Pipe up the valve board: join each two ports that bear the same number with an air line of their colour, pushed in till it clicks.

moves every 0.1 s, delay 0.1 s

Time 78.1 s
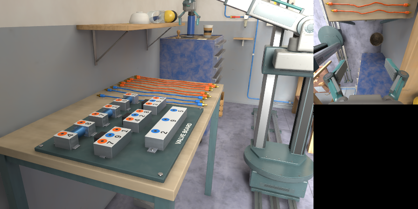C520 R550510634500600500407500536096e572462626

hold
R500498500
R500492500e500492500
R500483500e500483500
R500475500e500475500
R500469500e499469499
R500470500e500470500
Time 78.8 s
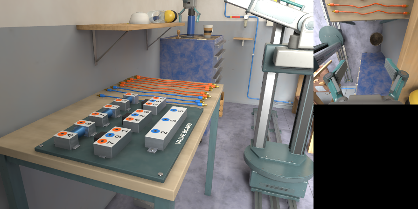C520 R550505634500600500407500536096e572456626

R500470500e499471499
R500474500e500474500
R500476500e500476500
R500477500e500477500
R500478500e500477500
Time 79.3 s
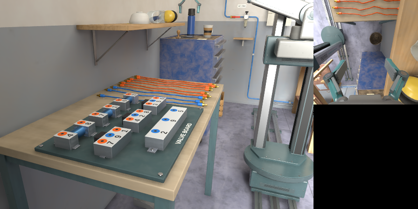C520 R550492634500600500407500536096e572443626

R500482500e500481500
R500489500
hold
hold
hold
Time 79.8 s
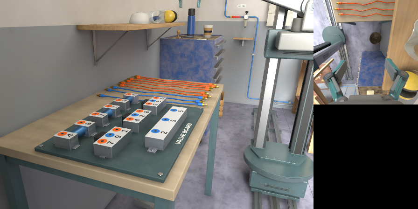C520 R550485634500600500407500536096e572436626

hold
hold
B501500500
B507500498
B516500494
B525500491
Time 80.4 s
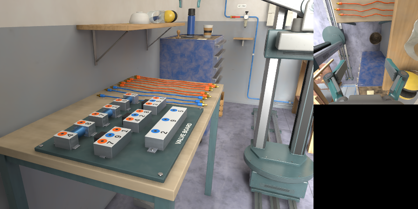C520 R549485633500600500407500537096e572436626

B534500488
B542501485
B549501483
B555502481
B560504479
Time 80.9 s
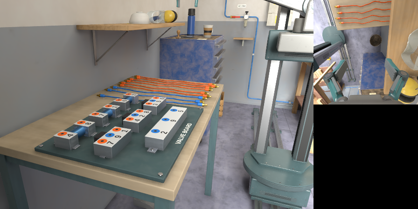C520 R544485621500600500409500542096e566436614

B564504477
B567505477
B568507477
B567508476
B565509476
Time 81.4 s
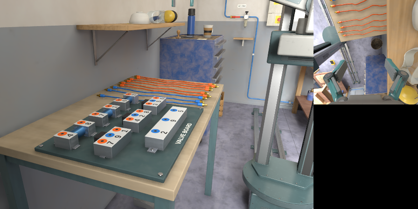C520 R535485600500600500413500550096e557436592

B563510478
B559510480
B553510481
B547510483
B540509485
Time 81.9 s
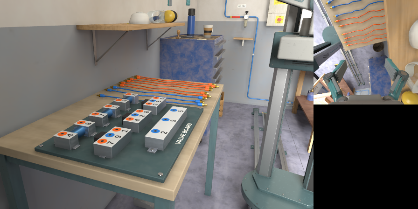C520 R528485580500600500418500557096e548436567

B532508488
B524506491
B515503495
B506502498
hold
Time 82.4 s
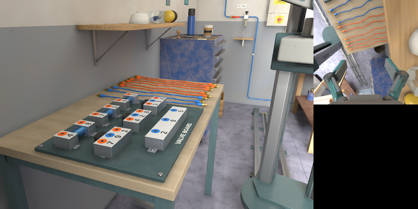C520 R525485573500600500420500559096e546436560

hold
hold
hold
hold
hold
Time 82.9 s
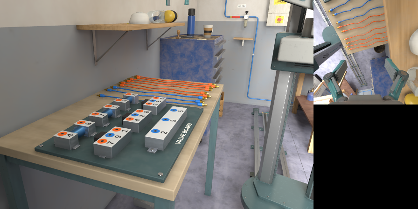C520 R526485573500600500420500559096e546436560

hold
R501511491502504499460
R503523480504509497460
R504536468506514495460
R505543461507517494500
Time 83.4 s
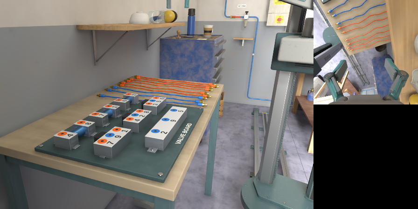C520 R527492567503600504425500567089e545442553

R505548458507518493460
R506549456507519492460
R505549456506519491461
R506549456506519491500
R506549456505519491500
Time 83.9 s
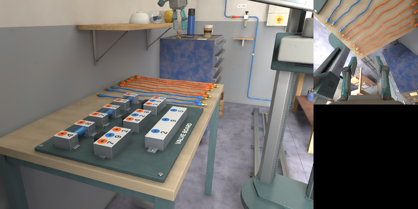C520 R528512549517598511445500584043e542458536

R506549455505519491500
R505549455504520491500
R505549455503520490500
R506549456502520490500
R506549456502519490500
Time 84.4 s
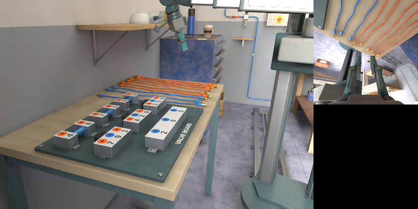C520 R531534529534593510473500596024e536479519

R506549455501519490500
R505549455501519490500
R505549455500520489500
R505549455500520490500
R505547457499519490500
